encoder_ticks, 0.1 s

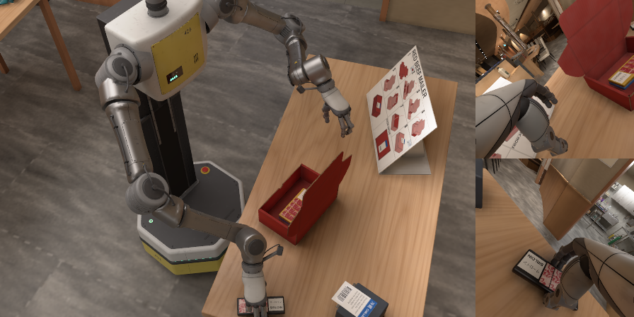R joints 57 43 -89 68 37 -62 112, 750 -372 16, 0 -1 -100, 66 -76 1, 58, tips 12 13 134, 26 88 136, 7 87 135, -11 43 71. L joints 15 50 -31 125 24 -71 42, 581 284 163, 9 0 -100, -98 17 -9, 75, tips 11 -6 134, 26 -96 135, 7 -97 135, -11 -43 71. Torso joints 827. Base. Camera 1189 -866 1592, -43 45 -78, 76 64 -5
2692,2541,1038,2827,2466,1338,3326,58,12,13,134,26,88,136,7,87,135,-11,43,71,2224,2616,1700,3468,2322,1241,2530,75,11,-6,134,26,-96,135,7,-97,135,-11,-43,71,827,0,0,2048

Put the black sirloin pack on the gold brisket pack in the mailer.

2692,2541,1038,2826,2467,1338,3325,52,12,9,134,26,77,136,7,76,135,-11,43,71,2224,2616,1700,3468,2322,1241,2530,75,11,-5,134,26,-97,135,7,-96,135,-11,-43,71,827,0,0,2048
